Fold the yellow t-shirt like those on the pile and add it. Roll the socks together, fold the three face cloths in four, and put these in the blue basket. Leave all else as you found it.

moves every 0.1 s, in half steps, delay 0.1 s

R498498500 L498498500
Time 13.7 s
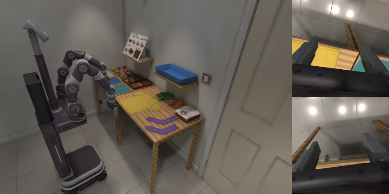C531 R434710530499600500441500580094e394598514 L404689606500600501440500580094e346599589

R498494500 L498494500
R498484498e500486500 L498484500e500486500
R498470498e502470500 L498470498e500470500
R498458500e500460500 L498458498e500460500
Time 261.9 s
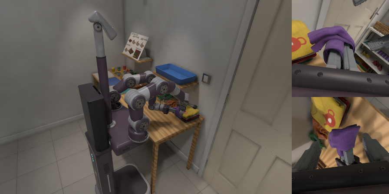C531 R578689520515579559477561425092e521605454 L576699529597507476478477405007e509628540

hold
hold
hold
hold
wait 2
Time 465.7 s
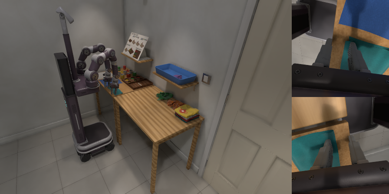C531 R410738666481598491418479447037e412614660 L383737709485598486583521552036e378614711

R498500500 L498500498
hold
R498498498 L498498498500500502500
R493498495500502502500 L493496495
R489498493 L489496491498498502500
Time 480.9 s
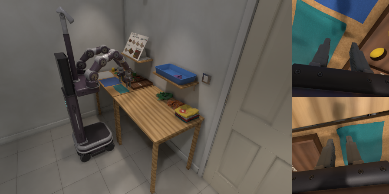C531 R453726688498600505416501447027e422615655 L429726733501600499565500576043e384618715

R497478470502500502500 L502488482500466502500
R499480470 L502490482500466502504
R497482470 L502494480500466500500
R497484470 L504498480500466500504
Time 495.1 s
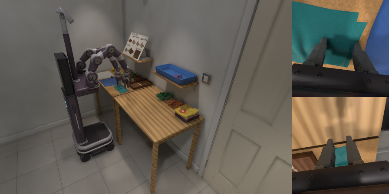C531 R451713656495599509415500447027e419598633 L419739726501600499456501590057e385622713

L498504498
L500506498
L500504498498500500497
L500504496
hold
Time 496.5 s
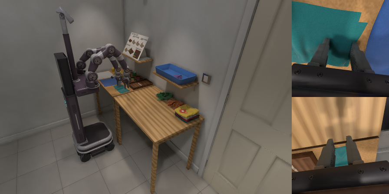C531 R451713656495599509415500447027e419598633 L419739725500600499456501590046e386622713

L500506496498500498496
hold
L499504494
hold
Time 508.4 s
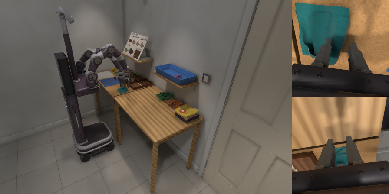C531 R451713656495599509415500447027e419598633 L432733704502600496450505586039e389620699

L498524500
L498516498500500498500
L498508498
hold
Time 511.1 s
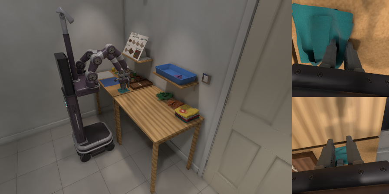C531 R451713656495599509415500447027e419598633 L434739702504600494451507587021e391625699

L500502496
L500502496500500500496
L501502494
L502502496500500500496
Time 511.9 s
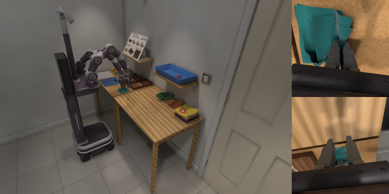C531 R451713656495599509415500447027e419598633 L434739701503600495451506587010e392626698

L500502498500500498495
L498500498498500500495
hold
L500502498
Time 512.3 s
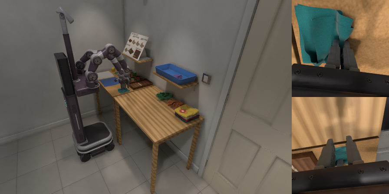C531 R451713656495599509415500447027e419598633 L434739701504600494451507587009e392626698

hold
hold
L500486498502500500500
L501472494504498502500
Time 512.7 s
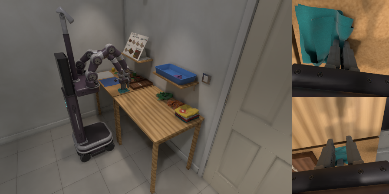C531 R451713656495599509415500447027e419598633 L434738701503600494451507587009e392626698

L505448489506496501500
L505426489506496501500
L503414492506496501500
L501414494508496499500
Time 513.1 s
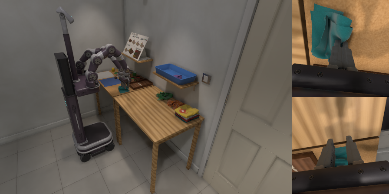C531 R451713656495599509415500447027e419598633 L436726699503600499449503586003e389618695

L500416500508496497500
L497420506506496495500
L488424517504498496500
L481426530505498493500
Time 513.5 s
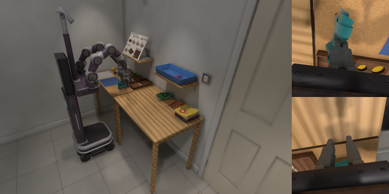C531 R451713656495599509415500447027e419598633 L435708699506600504446500584003e382606693

L472428541505498493500
L467432548505500493500
L470448541504500496500
L477468530502500498500
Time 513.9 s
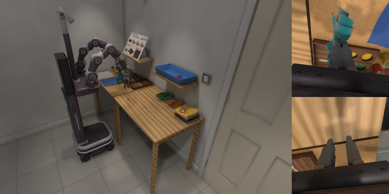C531 R451713656495599509415500447027e419598633 L430694708511599507446500584003e370595695

L487484515
L496494504
hold
hold
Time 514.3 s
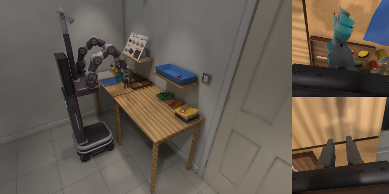C531 R451713656495599509415500447027e419598633 L428691711512599507446500584003e366592696

hold
hold
hold
hold
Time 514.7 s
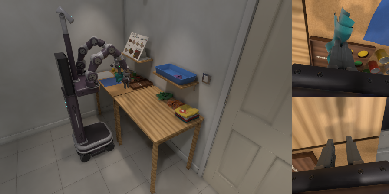C531 R451713656495599509415500447027e419598633 L428691711512599508446500584003e367592696

hold
hold
hold
hold
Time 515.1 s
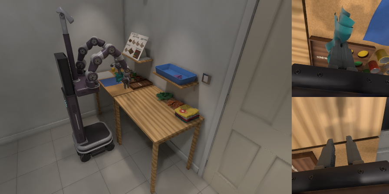C531 R451713656495599509415500447027e419598633 L428691711512599508446500584003e367592696

R498496500 L498496500
R498490500e502492500 L498490500e500492500
R498482500e502484500 L498482500e500482500
R498474498e502476500 L496474500e502474500
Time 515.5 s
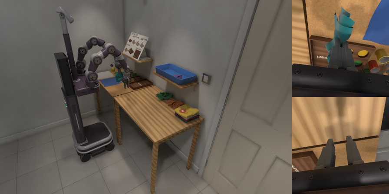C531 R451711656495599509415500447027e419597633 L428689711512599508446500584003e366592696

R498466498e502470500 L496468500e502468500
R498460500e502462500 L498460500e500462500
R498454500e500458500 L498454498e500458500
R498446500e496454498 L498446498e496454498
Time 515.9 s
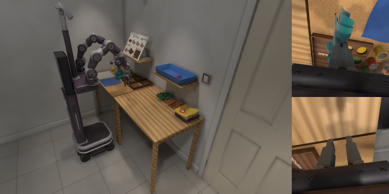C531 R451704656495599509415500447027e419590633 L428682711512599508446500584003e366585696

R498448500e498454498 L498448500e498456498
R498452500e500458500 L498452500e500458500
R498458500e502460500 L498458500e502460500
R498458500e502460500 L498458500e502460500
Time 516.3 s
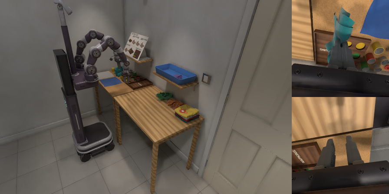C531 R451693656495599509415500447027e419580633 L428671711512599508446500584003e366575696

R498458498e502460500 L498456500e500458500
R498456498e500458500 L498456500e500458500
R498458500e502460500 L498458498e502460500
R498456500e500460500 L498458498e500460500
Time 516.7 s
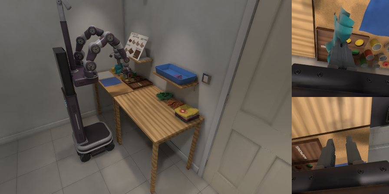C531 R451684656495599509415500447027e419571632 L428662711512599508446500584003e366566696

R498458500e500460500 L498458500e500460500
R498460500e502462500 L498460500e500460500
R496460500e502462502 L496460500e502462500
R496460500e502462500 L496460500e502460500
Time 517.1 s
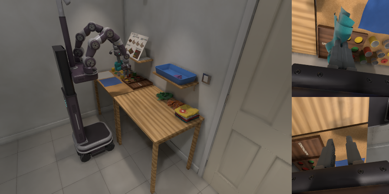C531 R451675656495599509415500447027e418562632 L428653711512599508446500584003e366557696

R498456500e502460500 L498456500e500458500
R498458498e502460500 L498458500e502460500
R498456498e502460500 L498456500e500460500
R498458500e502462500 L498458498e500460500
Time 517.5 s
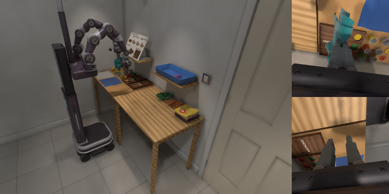C531 R451666656495599509415500447027e419553632 L428644711512599508446500584003e366548696

R498458500e502462500 L498458498e500460500
R498460500e502462500 L498460500e502460500
R498460500e502462500 L498460500e502462500
R498458500e502460500 L496460500e500462500
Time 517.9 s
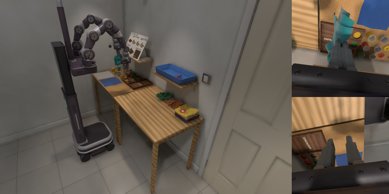C531 R451657656495599509415500447027e419544632 L428636711512599508446500584003e366539696

R496458498e502460500 L496460500e500460500
R496458498e502460500 L498458500e502460500
R498460500e502462500 L498458498e502460500
R498458500e502462500 L498458498e500460500
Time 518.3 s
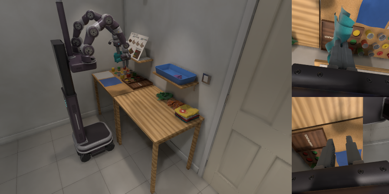C531 R451648656495599509415500447027e419535632 L428627711512599508446500584003e366530696

R498458500e502462500 L498458500e500460500
R496458500e502462500 L496458500e500460500
R496462500e504464502 L496462500e502462500
R498468500e506466503 L498468500e506464501
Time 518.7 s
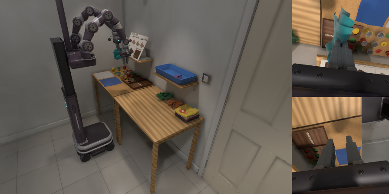C531 R451640656495599509415500447027e419526633 L428618711512599508446500584003e366522696

R498476498e508474503 L498476500e506472501
R498484498 L498484500e502484500
Le500494500
L496496498
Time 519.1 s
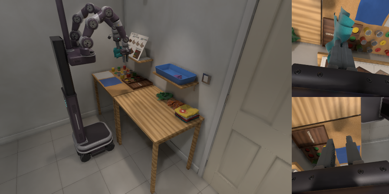C531 R451636656495599509415500447027e420521633 L428614711512599508446500584003e367516696

hold
hold
hold
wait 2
B500497500
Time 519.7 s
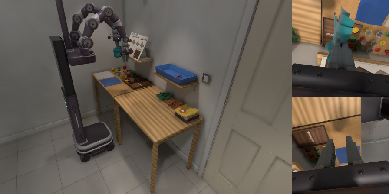C531 R451636656495599509415500447027e420520633 L428614711512599508446500584003e366515696

B500490500
B500483500
B500476499
B500469499
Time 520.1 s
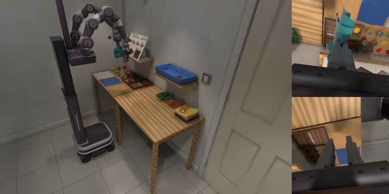C531 R453635653495600508415500447027e422520630 L430614707512599507446500584003e369515693

B500462499
B500456499
B500450499
B501446499
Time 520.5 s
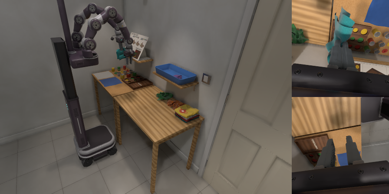C531 R463636637495600508415500447027e430520616 L440614692512599507446500584003e378515679

R500498496 B501442498
B500438498
B500436499
B500434499
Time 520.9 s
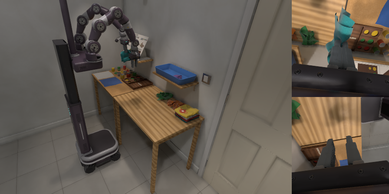C531 R478636614495600509415500447027e444520594 L455614670512599507446500584003e392515658

B500433498
B500433498
B500433498
B500435498
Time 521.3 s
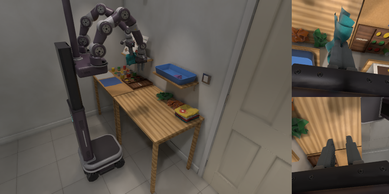C531 R494636589495599509415500448027e460520569 L471614644512599508447500585003e407515633

B501438499
B501441499
B500444498
B500449498
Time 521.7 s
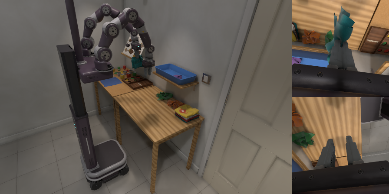C531 R508636565495599509414500448027e474520546 L486614621512599508447500585003e422515610

B500455499
B500460499
B500466499
B500474500
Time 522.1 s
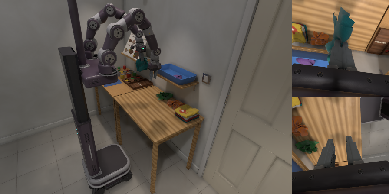C531 R518636548495599509414500449027e485520528 L496614604512599508448500585003e433515593

B500481500
R494498505500500500500 B500488500
B501494500
B508496500
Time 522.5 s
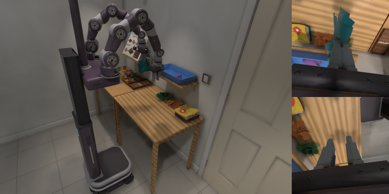C531 R522636542495599509414500449027e490520521 L500614598512599508448500585003e438515585

B519492499
B532485499
B542480500
B549477500
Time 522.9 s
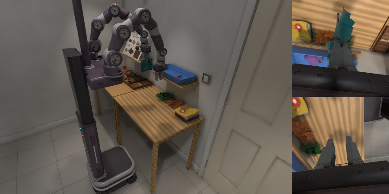C531 R531635544496600509414501449027e499521521 L509613599513599507448500585003e447515586

B551476499
B548477499
B541481500
B530486500
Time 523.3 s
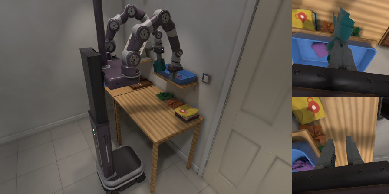C531 R558636546494599509414500449027e522521524 L536614602511599507448500585003e471515588

R484492500 B517492499
hold
hold
hold
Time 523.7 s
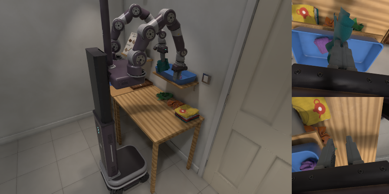C531 R564635547495599509414500449027e531520524 L542614602512599507448500585003e479515589

hold
hold
hold
hold
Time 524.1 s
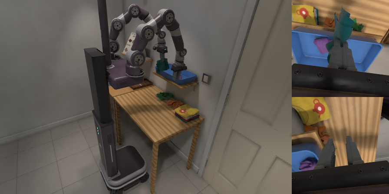C531 R564636547495599509414500449027e531521525 L542614602512599507448500585003e480515589

hold
hold
hold
hold
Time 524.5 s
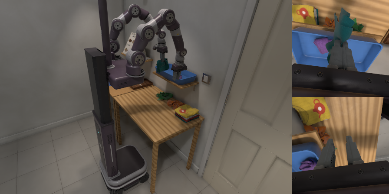C531 R563635547495599509414500449027e531520524 L541614602512599507448500585003e480515589

hold
hold
hold
hold
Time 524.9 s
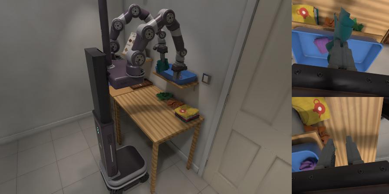C531 R564636547495599509414500449027e531520525 L542614602512599507448500585003e480515589

L505494508502500498500
L520490516502500496500
L537488528503498494500
L552486541505498491500
